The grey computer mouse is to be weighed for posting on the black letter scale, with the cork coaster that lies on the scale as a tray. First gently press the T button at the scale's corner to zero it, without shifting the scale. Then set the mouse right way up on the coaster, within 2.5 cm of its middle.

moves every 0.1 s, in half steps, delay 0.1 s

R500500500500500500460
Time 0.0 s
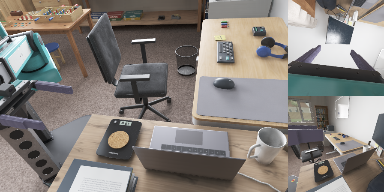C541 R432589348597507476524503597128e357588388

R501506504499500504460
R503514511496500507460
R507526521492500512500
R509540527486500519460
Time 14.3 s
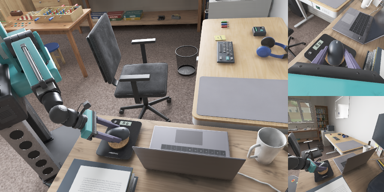C541 R448685397569571514520500402067e386630408

hold
hold
hold
R502506501
R502514501
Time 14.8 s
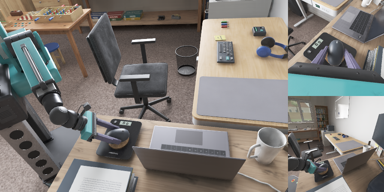C541 R447687397568572514520500402067e386631407

R500514500
R500512500
R500508500
R499506502
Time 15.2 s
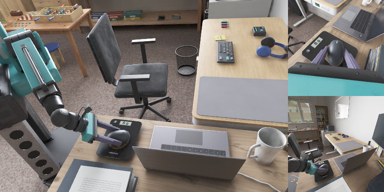C541 R447690397569571514520500402067e386634407

R499504502
hold
hold
hold
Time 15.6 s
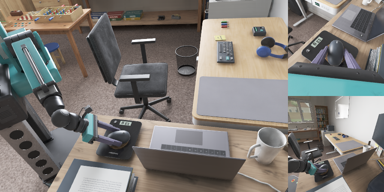C541 R447690397569572514520500402067e386634407

R500500500500500500531
hold
hold
hold
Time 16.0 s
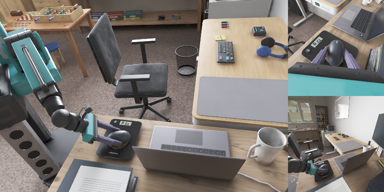C541 R447691397569572514520500402067e386634407

hold
hold
hold
hold
R500492500
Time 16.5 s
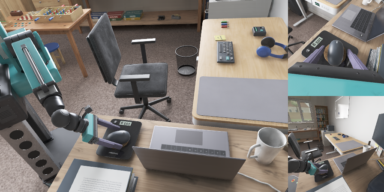C541 R447691397569572514520500402098e386634407

R500480500
R498464499
R498444499
R498430499
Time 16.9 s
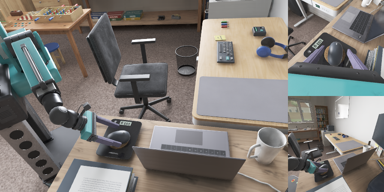C541 R447685397568572514520500402098e386631407

R498420499
R496424499
R498436499
R498454499
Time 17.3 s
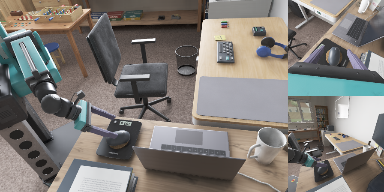C541 R446669397568572514520500402098e385618408

R500470500
R500482500
hold
hold
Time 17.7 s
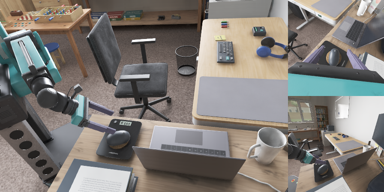C541 R446663397568572514520500402098e384612408

hold
hold
hold
hold
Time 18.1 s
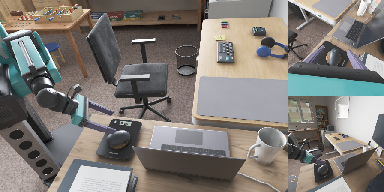C541 R446663397568572514520500402098e384612408

hold
hold
hold
hold
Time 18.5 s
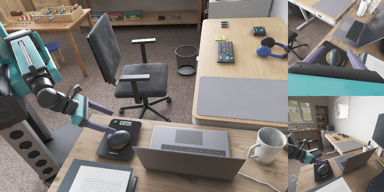C541 R446663397569572514520500402098e384612408

done
